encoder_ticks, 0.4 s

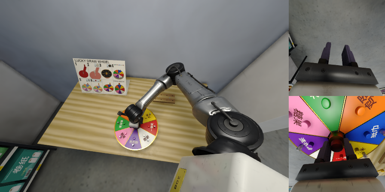R joints 65 50 -97 126 -119 79 -126, 360 -194 94, 1 0 -100, 43 -90 0, 39. L joints 79 74 -97 131 76 -79 -1, 360 330 187, 0 0 -100, -86 -51 0, 34. Torso joints 421. Base. Head -56 57. Camera 199 -58 738, 31 -46 -83, -83 -56 0
2788,2619,941,3486,691,2943,620,39,2951,2891,940,3543,2910,1150,2040,34,421,0,0,2048,1411,2692

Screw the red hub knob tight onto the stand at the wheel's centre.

2830,2614,891,3486,697,2917,253,39,2951,2891,940,3543,2910,1149,2040,34,421,0,0,2048,1411,2692
